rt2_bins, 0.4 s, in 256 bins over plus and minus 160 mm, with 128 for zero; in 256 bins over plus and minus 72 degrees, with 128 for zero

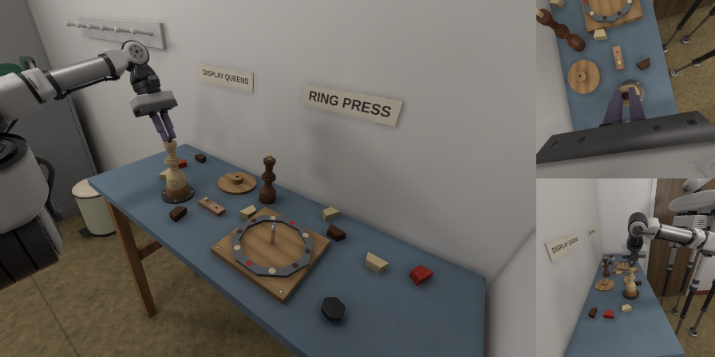R 683 193 206, -8 -46 -88, -98 19 -1, 12. Base. Camera 189 -365 498, 77 36 -52, 45 -89 5

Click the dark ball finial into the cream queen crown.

0 128 128 124 128 128 128 255 128 128 128
